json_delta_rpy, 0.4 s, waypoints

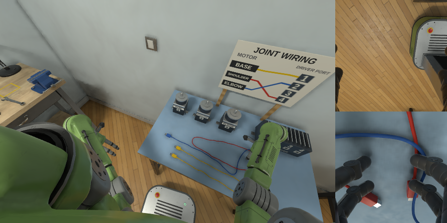R 453 -400 23, -8 -15 -99, 88 -47 0, 47, tips 18 -31 146, 18 31 146, -18 31 146, -18 -31 146. L 254 431 86, 0 0 -100, 0 -100 0, 126, tips 18 74 147, 18 -74 147, -18 -74 147, -18 74 147. Base. Camera 103 19 776, 57 16 -81, 26 -96 0

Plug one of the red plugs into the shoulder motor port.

{"right": {"position": {"x": 10.6, "y": -6.3, "z": -4.5}, "rotation": {"roll": 4.0, "pitch": -2.2, "yaw": -0.1}, "thumb": {"thumb_x": 0.0, "thumb_y": -0.4, "thumb_z": -0.1}, "index": {"index_x": 0.0, "index_y": 0.2, "index_z": 0.2}, "middle": {"middle_x": 0.0, "middle_y": -0.2, "middle_z": 0.0}, "ring": {"ring_x": 0.0, "ring_y": 0.3, "ring_z": -0.1}}, "left": {"position": {"x": -0.3, "y": 0.1, "z": 0.0}}}
